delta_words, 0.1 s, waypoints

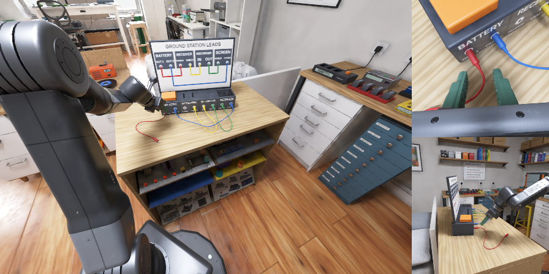R -230 457 659, 18 81 56, 95 0 -31, 34. Base. Head -60 45. Camera 540, 0 71 71, 100 0 0

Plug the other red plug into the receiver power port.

R left 10 down 4 near 28 cw 27 tipleft 1 B500500500 E503498
